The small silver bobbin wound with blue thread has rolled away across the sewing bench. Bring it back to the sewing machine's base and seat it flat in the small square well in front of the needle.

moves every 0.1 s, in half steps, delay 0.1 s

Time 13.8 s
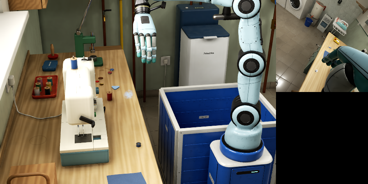C527 R513661654500600500512500401114t518487647i525624648m505625649r485625645l467623622e610609655

hold
Rm500498500
Ri497500500m500477498r500488501l500497501
Ri495500500m500448482r500451492l502474508
Ri494500499m502437454r502431465l507437495
Rm503457450r503444438l509430461
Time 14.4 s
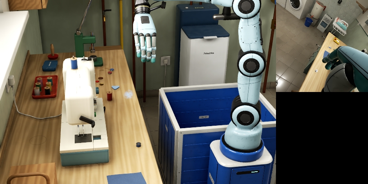C527 R513661654500600500512500401097t518487647i521623648m504581637r485587641l468603629e610609655

Ri498502499m502483467r503476447l506457446
Rl501490460
Rm500499493l500501486
Ri499500500m500500494r500500498l500502494
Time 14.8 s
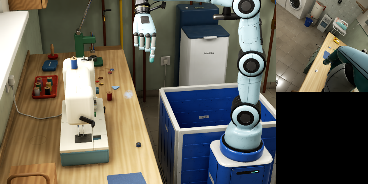C527 R513661654500600500512500401081t518487647i518621649m507552594r488548580l474545575e610609655

R499506498498504500500t500503501i500496500
R497514493497512497500t500507501i500493500
R497526487495522495500t500510501i500491500
R496538481492532492500t500510500i500491500
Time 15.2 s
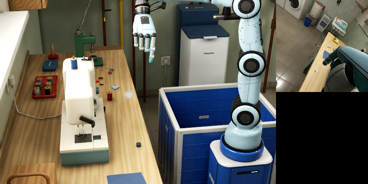C527 R513663653501600499509499400072t518493648i518614649m507552588r488548579l474547572e610609655

R498546475490540491500t500510500i500490500
R498552473488544491500t500510500i500490498
R498552473488544491500t500510500i500490492
R498554475490544491500t500510495i500490486
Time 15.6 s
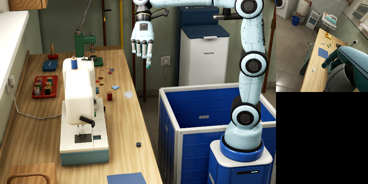C527 R513670649506600493486493401052t518506648i518600648m507552588r488548579l474547572e614609654

R498554475489544493500t500510488i501491484
R498554475489544493500t500509484i501492489
R500554475487544493500t501507485i502491495
R500554475488544491500t501508491i501491499
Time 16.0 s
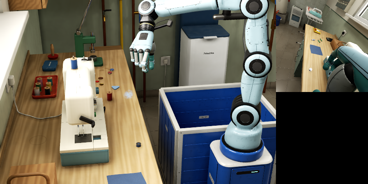C527 R512679644508598485462489408032t519520634i519587630m507552588r488548579l474547572e619609652

R500554473488546491500t501509497i501495500
R500554473490546491500t501510499i500496500
R500552473489546493500
R500552475489544493500t500499499i501494498m500500499r500500499l501500499
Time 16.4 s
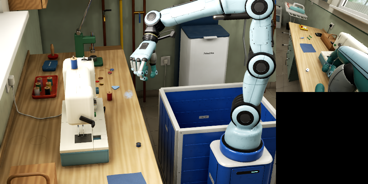C527 R512688640509597476439486422017t520531628i520579630m507552588r488548579l474547572e624609651

R500554475489544493500t500496500i500499500m500500501r500501500
R498554473490544491500t500500501m500500501r500501500
R498554473490544491500t501503501r500500501
R498554473490544491500t500501499i500499499
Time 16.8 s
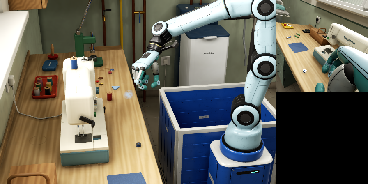C527 R512697635506594468421485441016t520531628i521578630m507551588r488548578l475547571e628610650

R500552473488546491500t500502500i500501500
R500554471488546491500t500502500i500501500
R499552471490546491500
R497552470489544493500
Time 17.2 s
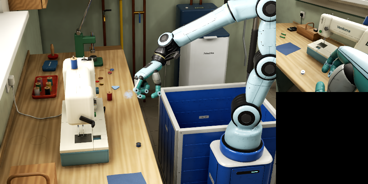C527 R511706630503592460407487464014t521533628i521579629m507551589r488548579l475547571e632611649

R496552472489544493500
R497552470490544491500
R497552470490544491500
R495552468490546491500
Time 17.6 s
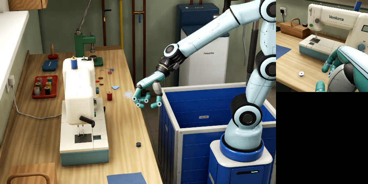C527 R510714625497589454401491489014t521534628i521579629m507552589r488548579l475547571e634612650

R493550468490546491500
R493550468490546491500
R493546470490542491500
R494544472491536494500
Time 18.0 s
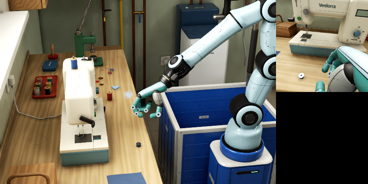C527 R509723620489586451401496516014t521534628i521579629m507552589r488548579l475547571e633613652

R492538473493526494500
R492534473
R492526480
R495516487
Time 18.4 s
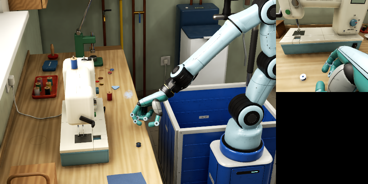C527 R507729615485585449404501530014t521534628i521579629m507552589r488548579l475547571e630616653

hold
hold
hold
R500500498
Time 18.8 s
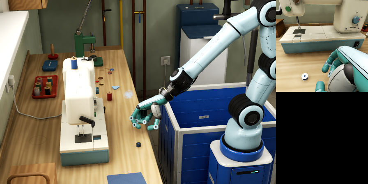C527 R507730614485585449405500530014t521534628i521579629m507552589r488548579l475547571e630617653

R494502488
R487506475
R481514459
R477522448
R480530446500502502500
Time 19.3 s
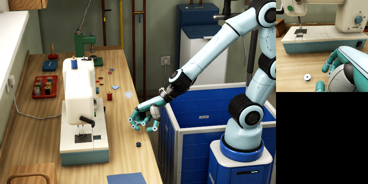C527 R504732609485585449404500530014t521534628i521579629m507552589r488548579l475547571e627620653

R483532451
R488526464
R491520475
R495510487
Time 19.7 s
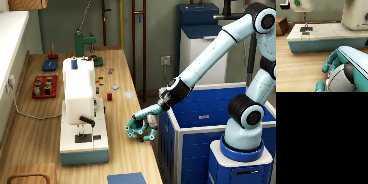C527 R502737602484585449405500530014t521534628i521579629m507552589r488548579l475547571e624626652

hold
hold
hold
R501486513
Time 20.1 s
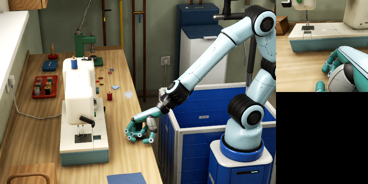C527 R501738600484585449405500530014t521534628i521579629m507552589r488548579l475547571e623627652

R500472527
R499460555
R500458580
R499466600e505444497
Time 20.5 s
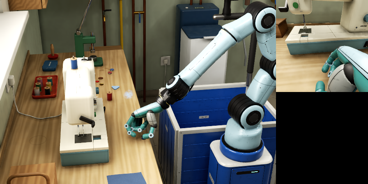C527 R501732608483584449405499531014t521534628i521579629m507552589r488548579l475547571e625621652

R498474606e499452496
R497486602e493466494
R498492590e495480495
R498498569
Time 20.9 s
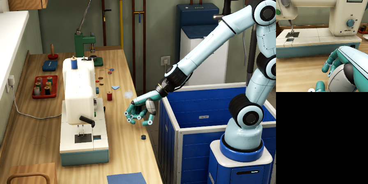C527 R501729625483584449405499530014t521534628i521579629m507552589r488548579l475547571e625615652

R501500549
R500500529
hold
hold
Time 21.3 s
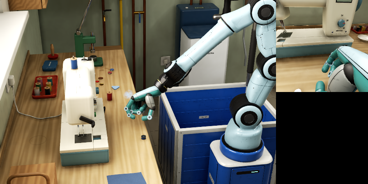C527 R501729631483584449405500530014t521534628i521579629m507552589r488548579l475547571e625614651

hold
R504506491
R507512479
R513516462
R516518448502500499500
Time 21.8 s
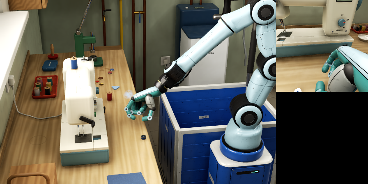C527 R501730629484585449405500530014t521534628i521579629m507552589r488548579l475547571e625615651

R520520441
R522524439
R521526445
R517526455
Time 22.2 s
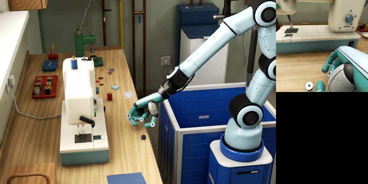C527 R505734620484585450405500530014t521534628i521579629m507552589r488548579l475547571e628619652

R512524468
R506520481
hold
hold
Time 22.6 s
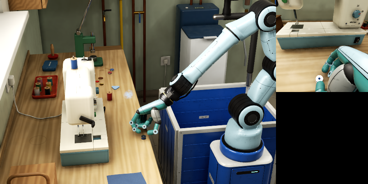C527 R506738615484585450405500530014t521534628i521579629m507552589r488548579l475547571e629623653

R500502498
hold
hold
hold
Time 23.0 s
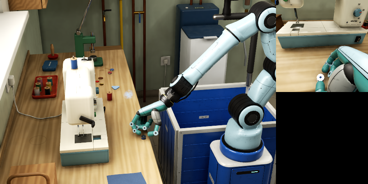C527 R507738614484585450405500530014t521534628i521579629m507552589r488548579l475547571e629624653

R495504497t500502500i500497500
R491508494498500501500t500502499i500498499m500500499r500500499
R491508494t500501500i500499500m500501500
Rt500503500i500497500
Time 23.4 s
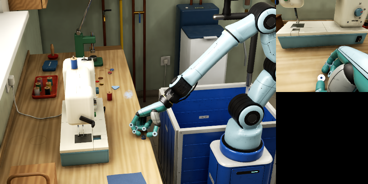C527 R506739613484585449405500530011t521535628i521577629m507552588r488548578l475547571e629625653

Ri500496500m500500501
Rt500503500i501495500
Rt500502500i501495500
Rt500502500i501495500
